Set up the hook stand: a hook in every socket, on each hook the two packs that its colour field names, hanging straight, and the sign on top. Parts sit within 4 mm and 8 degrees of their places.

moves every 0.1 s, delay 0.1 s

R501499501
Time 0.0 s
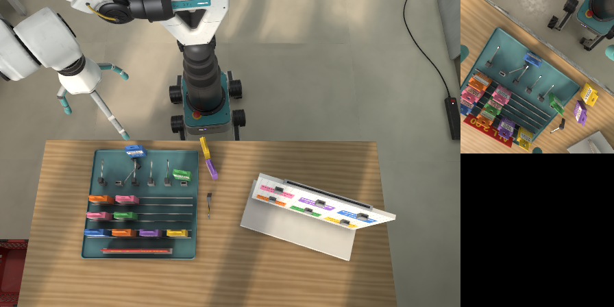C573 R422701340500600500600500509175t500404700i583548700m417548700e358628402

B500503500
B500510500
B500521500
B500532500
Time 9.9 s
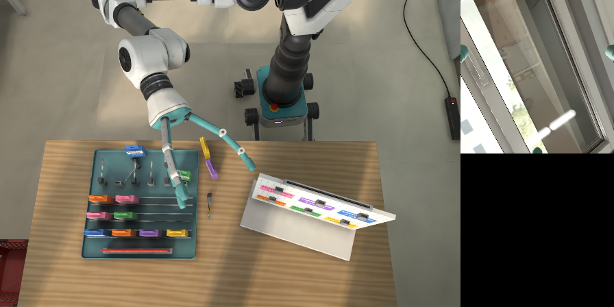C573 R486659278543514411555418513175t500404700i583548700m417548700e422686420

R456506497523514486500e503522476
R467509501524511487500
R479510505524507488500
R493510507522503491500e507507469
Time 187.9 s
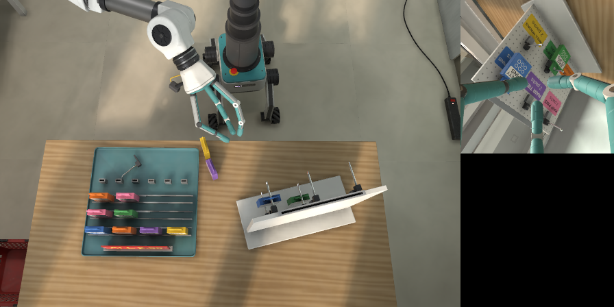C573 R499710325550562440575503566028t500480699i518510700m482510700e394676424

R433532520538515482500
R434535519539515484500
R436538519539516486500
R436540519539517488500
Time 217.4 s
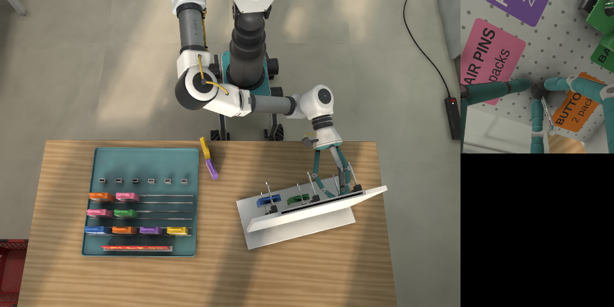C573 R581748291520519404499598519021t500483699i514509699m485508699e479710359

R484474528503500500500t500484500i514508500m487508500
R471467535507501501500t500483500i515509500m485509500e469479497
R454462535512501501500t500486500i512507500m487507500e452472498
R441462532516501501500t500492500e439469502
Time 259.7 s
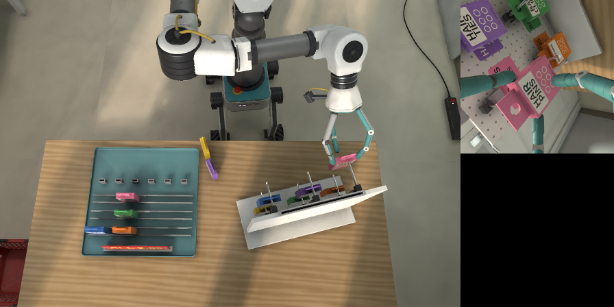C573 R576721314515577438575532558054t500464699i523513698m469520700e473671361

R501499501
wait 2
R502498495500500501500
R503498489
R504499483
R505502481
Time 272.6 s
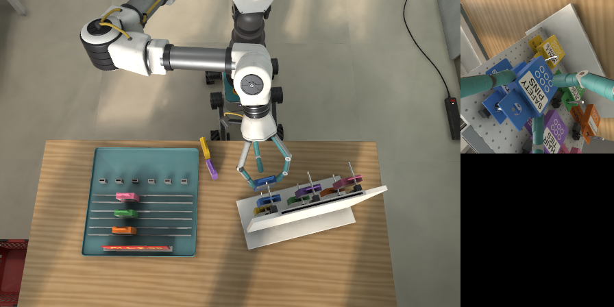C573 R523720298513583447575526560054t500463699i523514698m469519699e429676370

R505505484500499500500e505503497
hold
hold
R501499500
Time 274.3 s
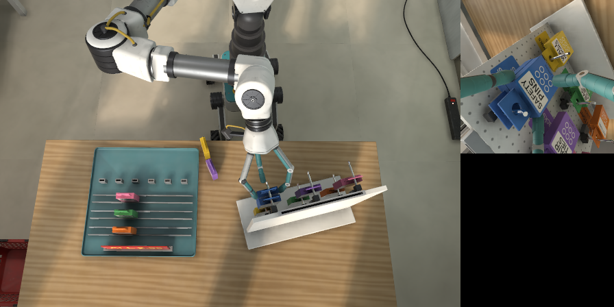C573 R524722292514584447575526561055t500463699i523514698m469520699e432676369

Rt500498500i502501500m499501500
Rt500498500i503502500m498501500
Rt500494500i507504501m495502500
Ri511506501
Rt500498500i509505501m497500500
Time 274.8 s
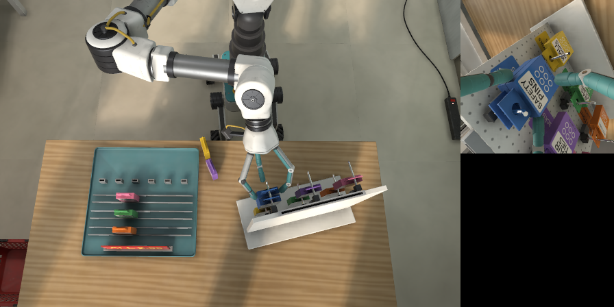C573 R524722292514584447575526561063t500459699i527516698m465522700e432676369

Ri506503501
hold
hold
R499499509
R495500518
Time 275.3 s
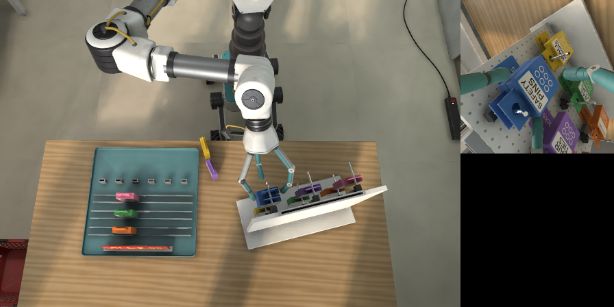C573 R524722292514584447575526561073t500457699i537521699m463522699e432676369

R485502529500500501500
R472506535499501501500
R455513529499502502500
R440520519498504502500e450515530
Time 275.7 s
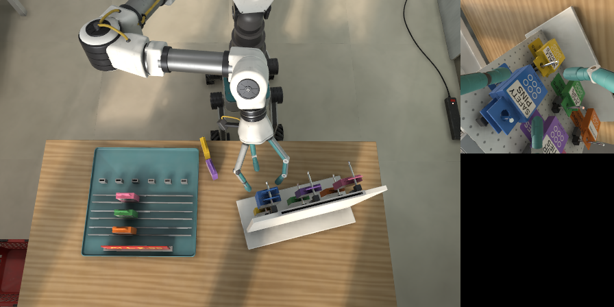C573 R520723300513583446575527560073t500457699i537521699m463522699e426677372

R431525510498505503500e447520535
R428527506497505503500e447520540
R428526506497505503500
R427527506497505503500
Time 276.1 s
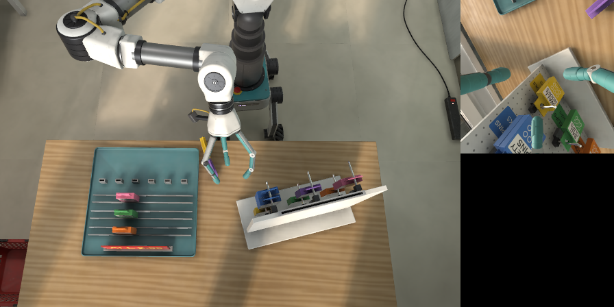C573 R498730304509582443577530556073t500457699i537521699m463522699e409683383

R427526506497505502500
R427526505497505503500
R427526505497505503500
R428526505497505503500
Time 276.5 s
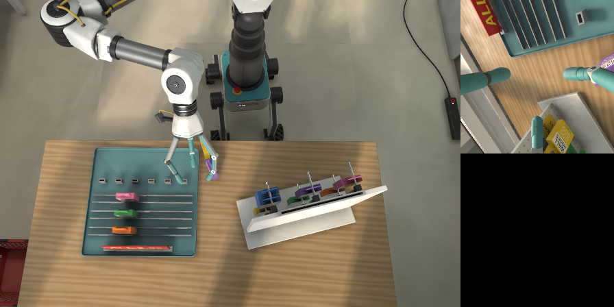C573 R472740306503580440579534550073t500457699i537521699m463522699e394690399

R428527506497505503500
R428526506497506503500
R427526506496506503500
R429526505496505502500
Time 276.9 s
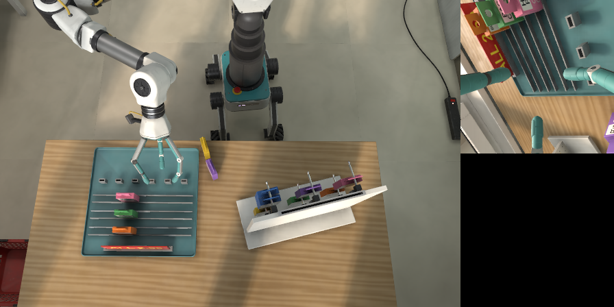C573 R447749307497578438581538544073t500457699i537521699m463522699e384696417

R435528502497504502500
R446530497497504502500
R465531492
R482529488
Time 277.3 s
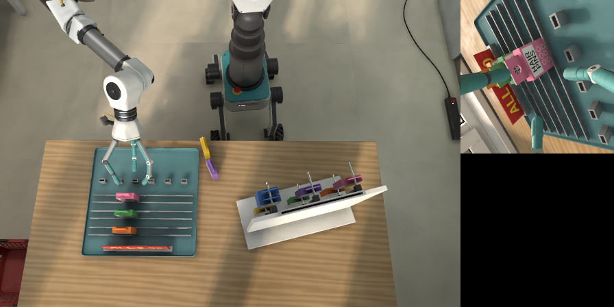C573 R422760307492575435582542538073t500457699i537521699m463522699e379699432

R494518491
R500509495
hold
hold
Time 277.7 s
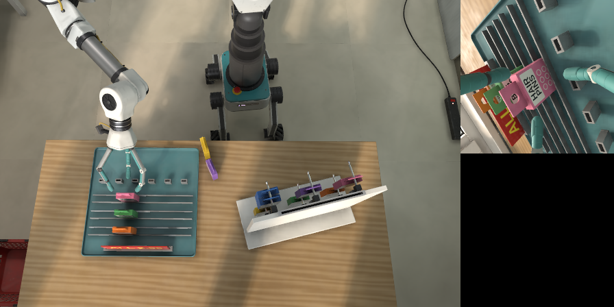C573 R419767304491575434582543537073t500457699i537521699m463522699e379700430

hold
R501498501
hold
R501497500
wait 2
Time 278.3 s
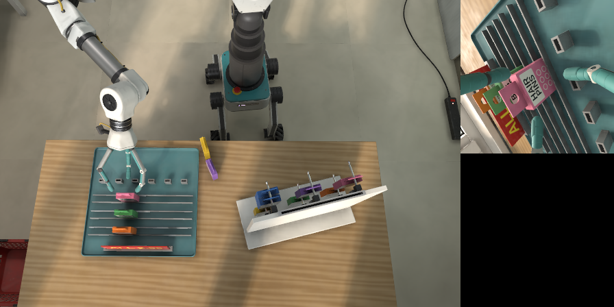C573 R419767304491575434582543537073t500457699i537521699m463522699e379700430

hold
R501504496
R500509492500501500500e502499491
R500514489
R500512489
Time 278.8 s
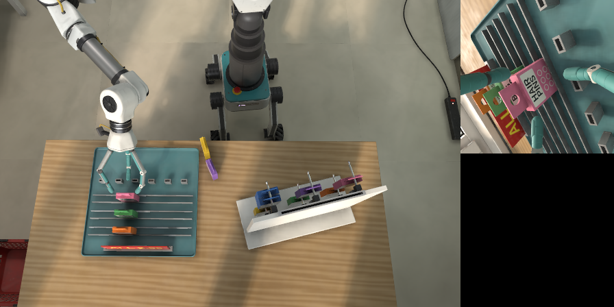C573 R419768303491575434583543537073t500457699i537521699m463522699e380700428

R500507493
hold
hold
hold
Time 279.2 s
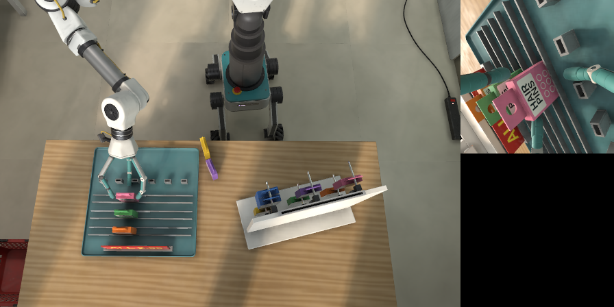C573 R418772300490575435583543536073t500457699i537521699m463522699e381700425

Rt500503500i498499500m502499500
Rt500508500i493496500m507496500
Rt500502500i498499500m502499500
Rt500506499i492495499m508495499
R501497501t500506499i493496499m508495499
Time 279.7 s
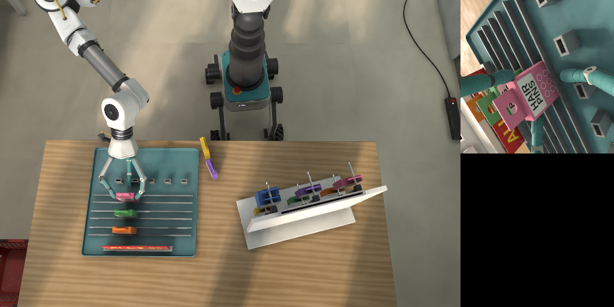C573 R418772300490575435583543536064t500462699i533519699m466520700e381700425

R501488501t500507499i492496499m509495499
R504477502t500507499i495497499m509494498
R519466504500499500500m507492498
R538462507500498500500m505491499
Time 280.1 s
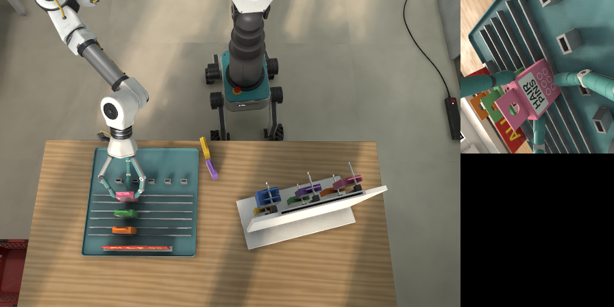C573 R418769300490575435583543536055t500463699i525514698m470521699e380699426

R559465509500497500500
R571471511500497500500
R578475512500496500500e516494462
R580477512500496500500
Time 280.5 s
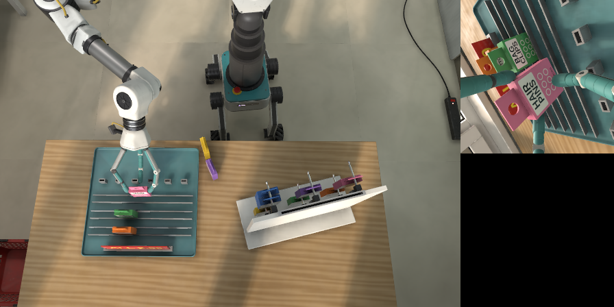C573 R435758302492575434582542539054t500463699i523513698m469520700e382698420

R580477512500496500500m506491498
R580478513500496500500
R580478513501496500500
R580478513501496500500e537488450
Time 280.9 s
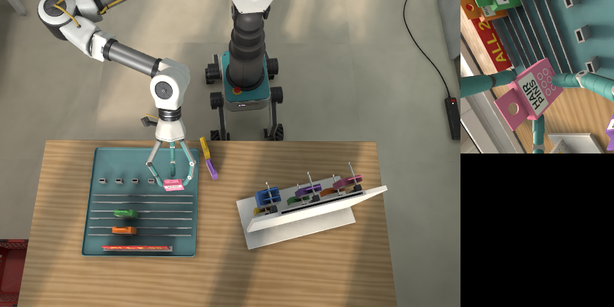C573 R462750305495575434580543542054t500463699i523513698m469520699e390696404

R580477512500496500500e544486449
R580477513500496500500e548483451
R580478513500496500500m505490498
R580478513500496500500
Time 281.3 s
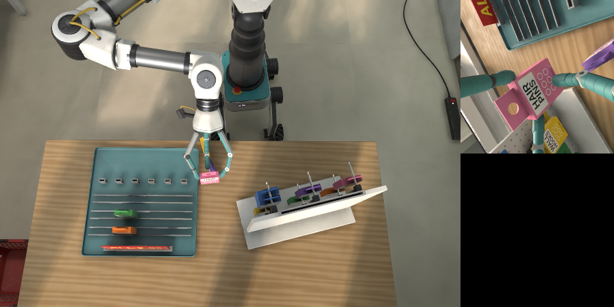C573 R489743309498575434578542546054t500463699i523513698m469520699e404691386

R580478513500496500500
R580478513500496500500e562482464
R580477513500496499500
R580478513499496499500
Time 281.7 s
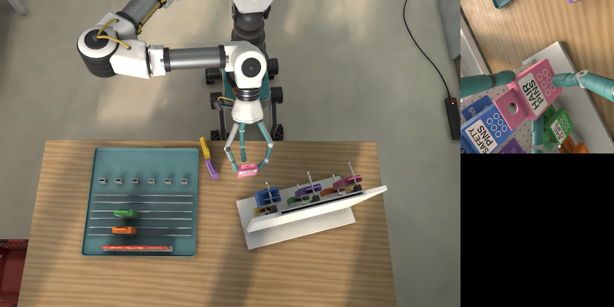C573 R516736313501575434576542549054t500463699i523513698m468519699e425686371

R580478513500496499500
R579478513499496500500
R580478513500496500500e571482488
R579478513499496500500
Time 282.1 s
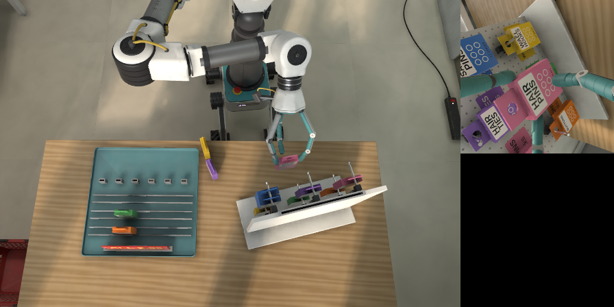C573 R543729316504575434574542553055t500463699i523513698m468519699e449680362

R574480509
R565482503499497499500
R546488492
R528492483
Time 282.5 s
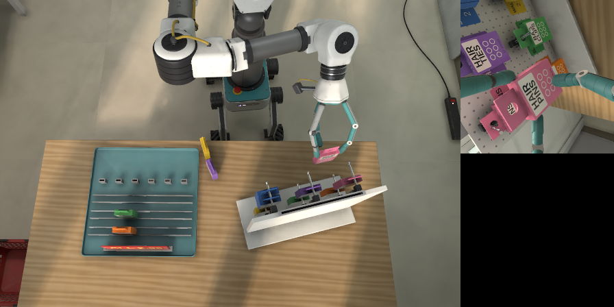C573 R568723319506575434572543555055t500463699i523513698m468519699e473674360

R511497484
R504499491500499500500
R501499498
hold
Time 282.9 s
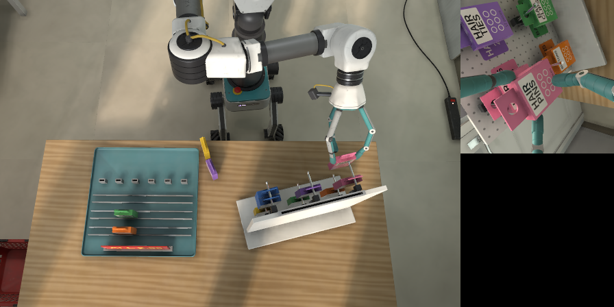C573 R575721314507575434571542556055t500463699i523513698m468519699e479674361

hold
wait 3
R501500502
hold
hold
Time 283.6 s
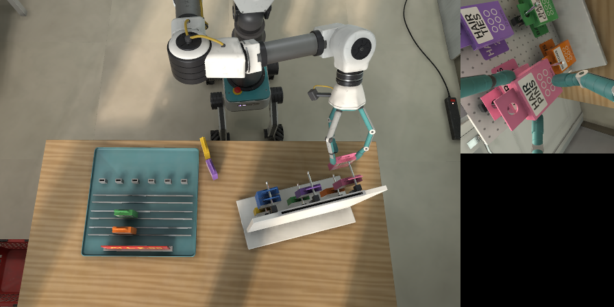C573 R575721314507575434571542556055t500463699i523513698m468519699e479674360

R502499495501501500500
R503498489
R504500484
R505502483501500500500
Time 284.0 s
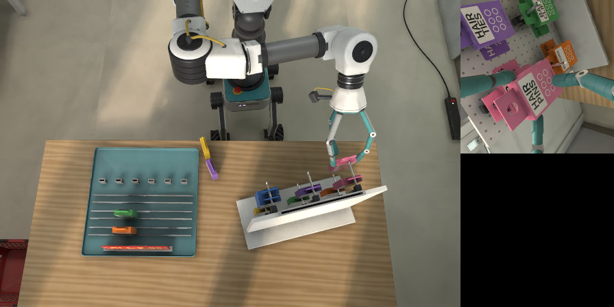C573 R576721312507576435572542556055t500463699i523513698m468519699e479675360

R505504484
R505504485500500500500
R504503491
hold
